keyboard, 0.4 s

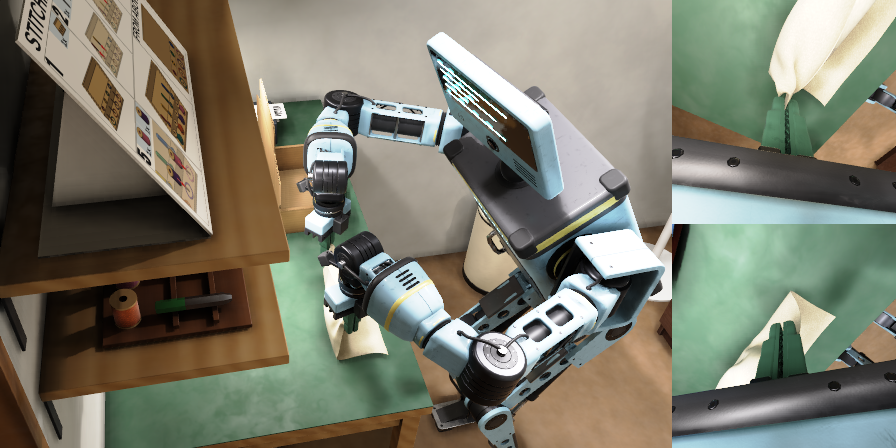R 33 1151 1148, 0 100 -2, 57 1 82, 2. L 85 1142 920, -1 100 1, 87 0 50, 2. Base. Camera 1255, 3 68 73, 100 -5 0

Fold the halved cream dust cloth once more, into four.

R> d50 f36 w12 e14 x2 L> d50 f38 w11 q15 x2
